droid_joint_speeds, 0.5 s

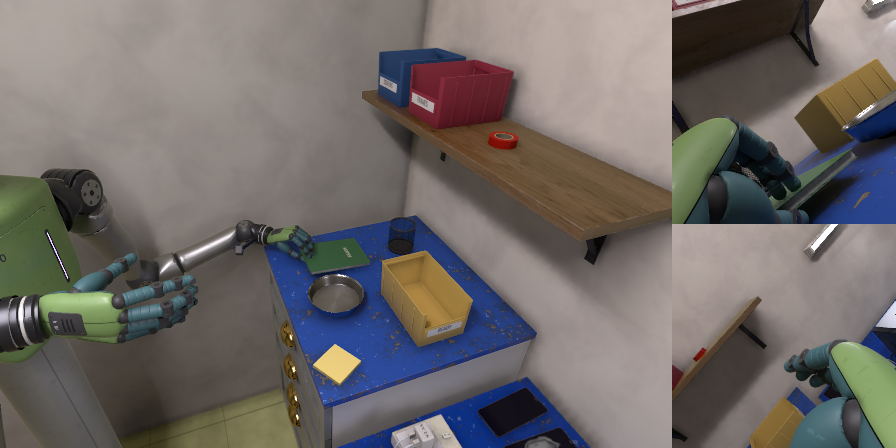R joints 43 25 -3 141 46 -84 104, 466 -115 435, 36 93 -11, 93 -36 1, 96, tips 15 -12 123, 21 106 124, 4 106 125, -13 107 122, -28 104 102. L joints 2 15 39 91 90 -50 -74, 546 477 30, 79 -15 -60, -59 11 -80, 15, tips 15 -26 126, 21 -55 126, 4 -57 126, -13 -53 122, -27 -52 109. Camera 773 -518 800, -11 83 -54, 99 14 1

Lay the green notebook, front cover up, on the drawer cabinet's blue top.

[0.00, 0.00, 0.00, 0.00, 0.00, 0.00, 0.00, 0.00, 0.000, 0.000, 0.000, 0.000, 0.000, 0.000, 0.000, 0.000, 0.000, 0.000, 0.000, 0.000, 0.000, 0.000, 0.000, -0.07, 0.16, -0.10, 0.18, -0.42, -0.04, 0.56, 0.72, 0.002, 0.020, -0.001, 0.000, -0.019, 0.001, 0.000, -0.020, 0.002, 0.000, -0.019, 0.001, 0.002, -0.017, 0.000]
